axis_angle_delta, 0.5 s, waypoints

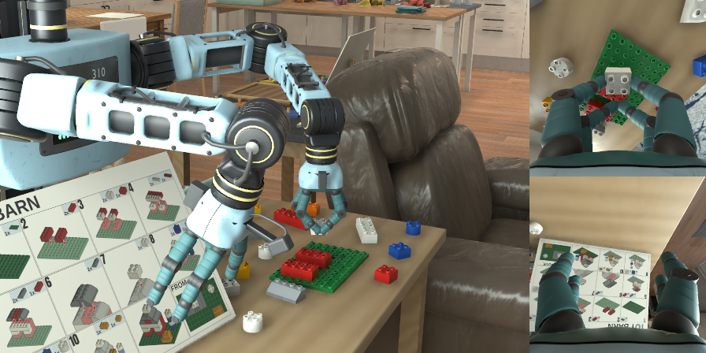R 531 -235 201, -39 -4 -92, 11 -99 0, 112, tips 19 -66 131, 19 66 131, -19 66 131, -19 -66 131. L 420 316 73, 0 1 -100, 85 53 1, 25, tips 19 21 129, 19 -20 130, -19 -4 126, -19 6 126. Base. Camera 1071 -958 626, -50 81 -30, 85 52 1

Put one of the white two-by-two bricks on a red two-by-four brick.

right position: 0.0 -0.1 0.0; middle: 0.0 0.0 0.0; ring: 0.0 0.0 0.0
left position: 2.6 -11.0 -0.6; rotation: -0.01 0.01 -1.00 27.3; gripper: 1.0; thumb: 0.0 -2.5 -1.1; index: 0.0 3.8 -2.2; middle: 0.0 2.2 -1.5; ring: 0.0 -2.3 -1.5
base: 0.0 0.0 0.0
